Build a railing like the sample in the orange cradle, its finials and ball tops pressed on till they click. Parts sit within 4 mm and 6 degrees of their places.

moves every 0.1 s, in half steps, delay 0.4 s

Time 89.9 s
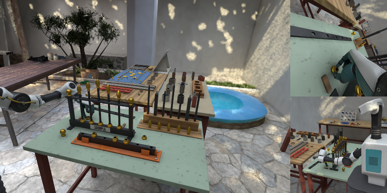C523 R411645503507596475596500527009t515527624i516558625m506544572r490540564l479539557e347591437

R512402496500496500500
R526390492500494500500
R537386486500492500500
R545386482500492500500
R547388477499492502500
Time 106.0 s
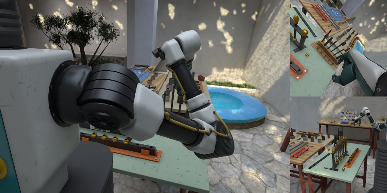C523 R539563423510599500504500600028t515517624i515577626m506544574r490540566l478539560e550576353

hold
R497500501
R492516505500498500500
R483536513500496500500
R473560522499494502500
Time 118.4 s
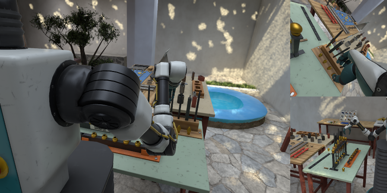C523 R535591457508600500489500599040t515520624i521574625m504575625r488574622l473577609e518592374

R580500561501526492500
R568514554500524494500
R547522540500518494500
R528522527500512494500
R514516516501506496500
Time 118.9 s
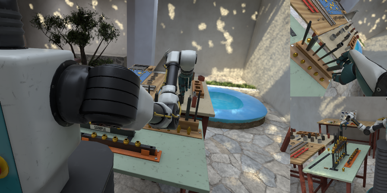C523 R558582472513599498510501599039t515520624i521574625m504574625r488574622l473577609e520575388

R504510506
R500504500
R496502499501500498500
R496498499
hold
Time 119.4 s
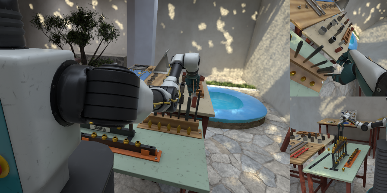C523 R570587481516599495525501597039t515520624i521574625m504574625r488574622l473577609e519563395

hold
hold
hold
hold
hold
hold
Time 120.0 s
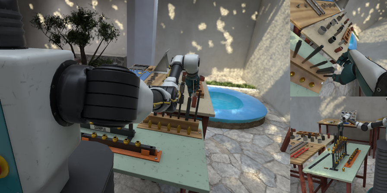C523 R571588482517598495525501597039t515520624i521574625m504574625r488574622l473577609e519563395

R496508494t500505500i500495500m500495500r500495500l500495500
R496520494
R496534494502502501500t500505500i500495500r500495500l500495500
R497536497t500505500i500495500m500495500r500495500l500495500
R497532497t500505500i500495500m500495500r500495500l500495500
R497520497t500505500i500495500r500495500l500495500
R497508497t500505500i500494500m500495500r500495500l500495500
Rt500505500i500494500m499495500r500495500l500495500
Rt500502500i500499500r500495500l500495500
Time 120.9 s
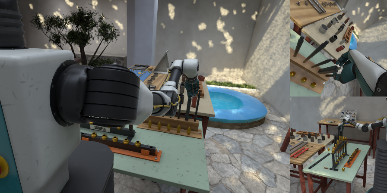C523 R570595481516599496526500597028t515525625i521568626m504569625r488568622l472571609e519567393

Ri500498499m499500500r500494500l500494500
Rt501511497i500494498m500498499l500495500
Rt501519494i500489497m501496498
Rt502524491i499486495m501494497
Rm501493497
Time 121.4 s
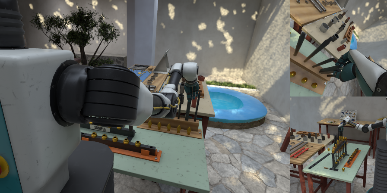C523 R570598481516599496526500597018t515530625i521562626m504562626r488560622l472563609e519568393

Ri499485495r500499500l500499500
R497492497
R497486497
R499474497
R499460497
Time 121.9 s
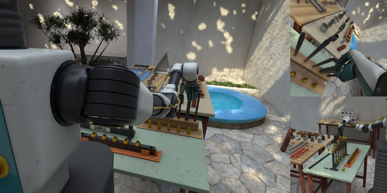C523 R570598481516599496526500597015t515533624i521562626m504563625r488556622l472558609e519568393

R497450497501498498500
R493444495501496498500
R489446490498492499500
R483450483498488499500
R475460476500482500500
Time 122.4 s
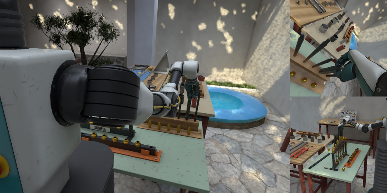C523 R570594481516599496526500597015t515533624i521562626m504563625r488555622l472557609e519567393

R468470471500474500500
R462478463500468500500
R456482458499464502500
R451486453499462502500
R450488450499462502500
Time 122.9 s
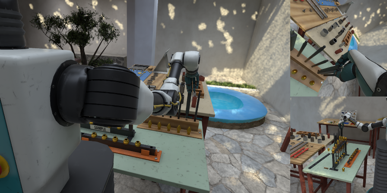C523 R568583479518598497517500598015t515533624i521562626m504563625r488555622l472557609e520566393

R451490448499460502500
R450490445499460502500
R448490443499460502500
R447492440499460502500
R448494438499460502500
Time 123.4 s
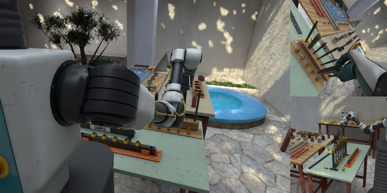C523 R557580469518598502487500599015t515533624i521562626m504563625r488555622l472557609e525575385

R447496436497458501500
R445496433497458501500
R444496431499460502500
R445500429499460502500
R445504429499460502500
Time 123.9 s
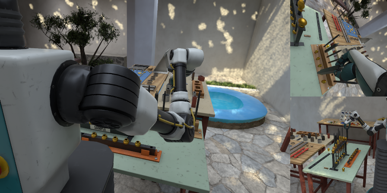C523 R545579455516598508454500589015t515533624i521562626m504563625r488555622l472557609e532582374

R445508429499460502500
R442512430499460502500
R444516433499460502500
R449518441499462504500t502521493i499484495m500492497
R455522449497466503500
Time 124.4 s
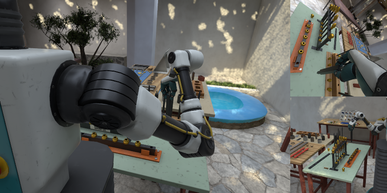C523 R532579439513598513426500568015t515533624i521562626m504563625r488555622l472557609e543583359

R462524458497470501500
R469524468499476502500
R478520479499482502500
R484514486500488500500
R488510491500494500500
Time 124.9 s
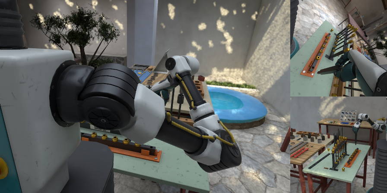C523 R519584423507599516408500540015t515532624i521562626m504563625r488555622l472557609e552580344

R493506495500496500500
hold
R496498501
hold
hold
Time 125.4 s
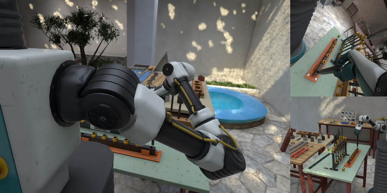C523 R514590418505599516404500526015t515532624i521561626m504562625r488555622l472557609e552581340

hold
hold
hold
hold
hold
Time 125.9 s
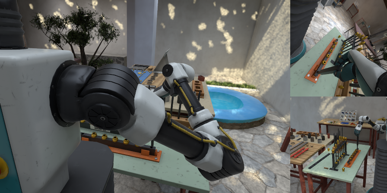C523 R514591418504599516403500525015t515532625i521561626m504562625r488555622l472557609e551582340

hold
R497496501
hold
hold
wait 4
R496498499
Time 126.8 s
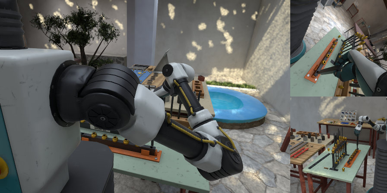C523 R514591418504599516403500525015t515532625i521561626m504562625r488555622l472557609e551582341

R494500498
R492504497
R492504497
R495504496
R495502496
R494504498
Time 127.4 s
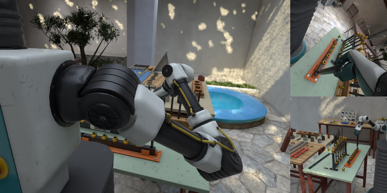C523 R513591418504599516403500525015t515532625i521561626m504562625r488555622l472557609e551582341

R496506501
R498508499
R498506499
R498506499
R498506499
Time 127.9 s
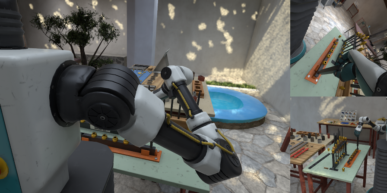C523 R513593418504599516403500525015t515532625i521561626m504562625r488555622l472557609e550584340

R498506499499500502500
R498506499
R498508499
R497508501i499484494
R497506501499500502500
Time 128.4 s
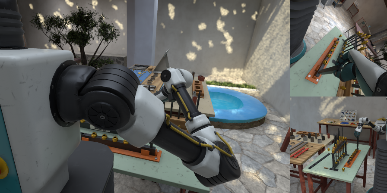C523 R513596418504599516403500525015t515532625i521561626m504562625r488555622l472557609e549585339

R500506500
R500506500
R498506499
R498506499
R498506499500500500500
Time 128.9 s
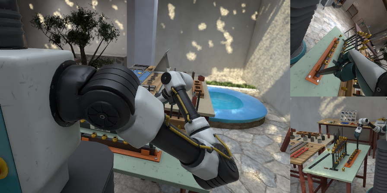C523 R513599418502599515403498525015t515532625i521561626m504562625r488555622l472557609e548586338

R498506499499500502500
R498506499
R498504499
hold
hold
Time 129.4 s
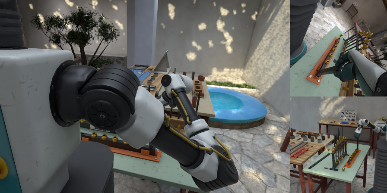C523 R513602418502599515403498525015t515532625i521561626m504562625r488555622l472557609e548587337

Rt501511497i500492497m500496498
Rt501500500i500500501m500499500
R498498499t500498500i500502500m500502500r500502500l500502500
R498494499t500496500i500504500m500504500r500505500l500505500
R498476499t500490500i500511499m500511500r500516500l500516500
R498456499t500488500i500513499m500512500
R498438499t500492500i500509499m500507500
R497434501500502500500i500503500r500507500l500507500
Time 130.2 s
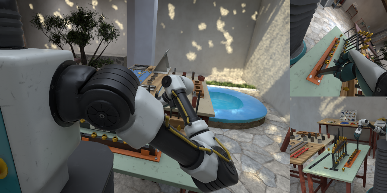C523 R513602418501599515403498525019t515530625i521563627m504564626r488556622l472558609e547588337

R502444513500508500500i500499500
R506460525498516499500
R512470543497526501500
R515474552497534501500t500501500
R518478562497538501500
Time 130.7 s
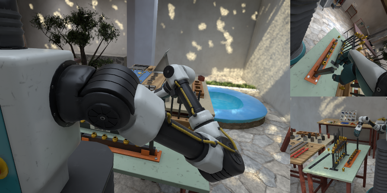C523 R514591418502599515404498526041t515519625i521575626m504574625r488573622l472575609e551582340

R519478564498538499500
R518478568498538499500
R518478568498540499500
R517478570497540501500
R518480573497540501500
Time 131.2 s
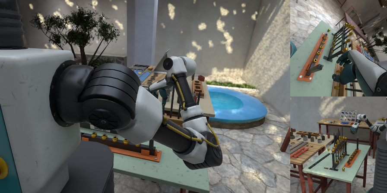C523 R518584430504599512414497550039t515520625i521574626m504574625r488575622l472577609e544586352

R516482574497538501500
R511484574497540501500
R509486576497540501500
R507490575498540499500
R505494574498540499500
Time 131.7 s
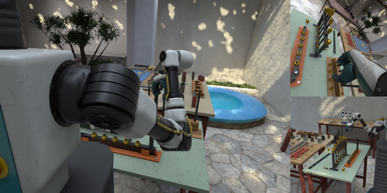C523 R523580448505600507435498576039t515520625i521574626m504574625r488575622l472577609e529587371

R502498571499540502500
R499502568499538502500
R496504564501538503500
R493508561502540501500
R491512559500540500500
